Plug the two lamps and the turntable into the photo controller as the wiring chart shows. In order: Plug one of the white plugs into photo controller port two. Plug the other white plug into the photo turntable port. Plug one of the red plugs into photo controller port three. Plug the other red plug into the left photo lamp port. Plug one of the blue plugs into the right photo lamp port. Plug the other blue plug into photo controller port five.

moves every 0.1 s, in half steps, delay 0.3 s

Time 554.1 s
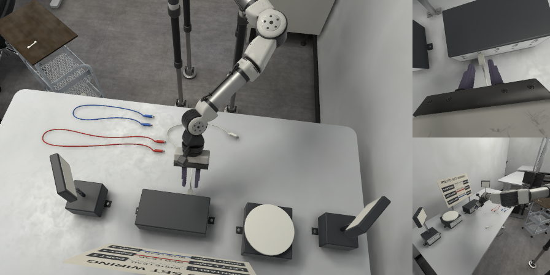C563 R486755334493581442401500512030e549673428

R554478582500458500500e546494534
R551488578500452500500e534498527
R551496578499448498500e524508522
R551500578499446498500e522516523
R552500580499444498500e517520520
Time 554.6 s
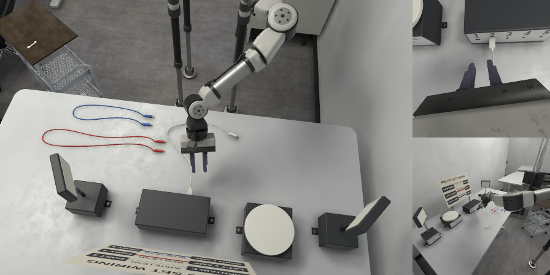C563 R495751347507581441401500488027e557672434

R552500580499444498500e514520519
R550502581499444498500e512522517
R550504581501444497500e512526519
R547512578501450497500e513530523
R544522574499458498500e515530527
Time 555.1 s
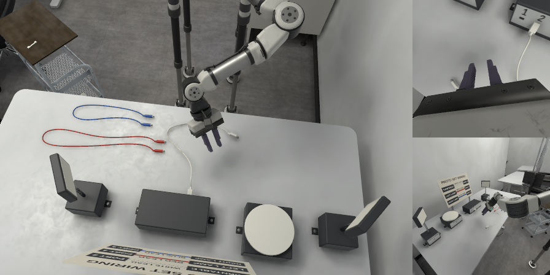C563 R509751368535580451419500442027e563676440

R543532571499464498500e516530531
R538536564500470500500e516530533
R523524539502482499500
R507508515
hold
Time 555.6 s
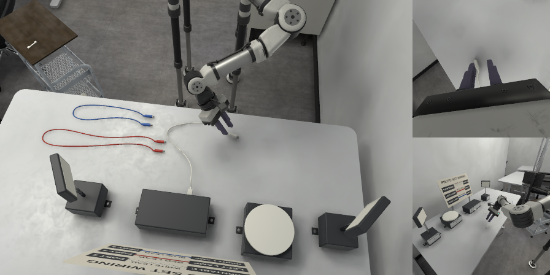C563 R521756388552579468448500414027e567684447

hold
R506510500484498509490
R512518498469496516500
R515522500464496519500e533516561
R513520500464498519500e532514563
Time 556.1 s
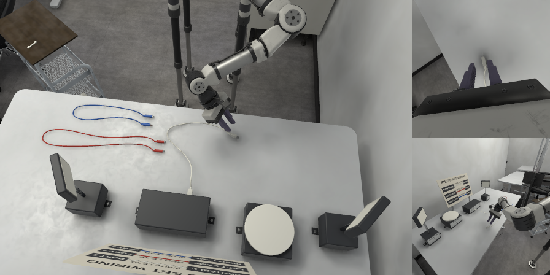C563 R523758391553579471453499412027e568686450

R513520500464498519500e530520570
R513520500464496519500e523524568
R511520501473498515500e514528559
R506520500482500510500e504532547
R503520501e497530532
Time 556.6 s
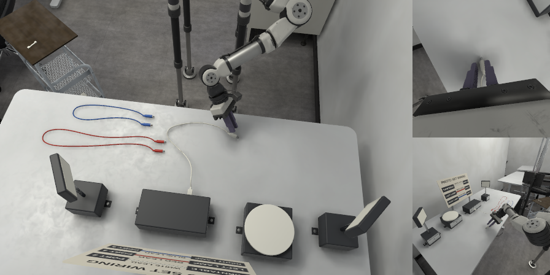C563 R527764391540574447460462417017e576691466

R500518500e494528521
R500510500
hold
hold
hold
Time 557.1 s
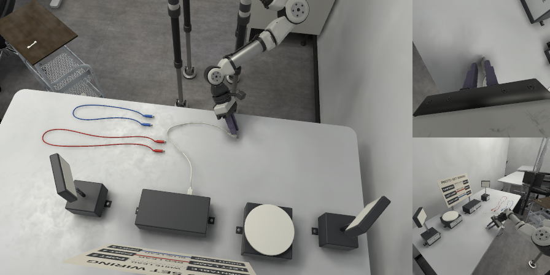C563 R528768391536570438463450422017e578699477

R502498499
R501494497502498499500
R503498497
R503506497
hold
R500504500
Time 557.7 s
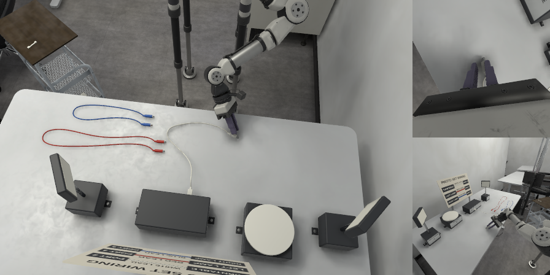C563 R528767391536570439463450421017e577699477

hold
hold
R499502496
R497502490
R495504489
R495504491502500499500
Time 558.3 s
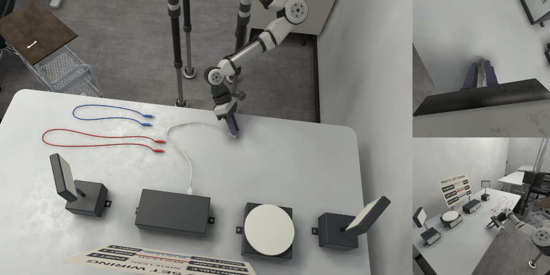C563 R528768391537570439464450421017e577700477

R496506493511500496500
R498508494522500491500e489488457
R499508498531500486500e485484444
R499508498535500485500e480486443
R497508497533502486500e477490444
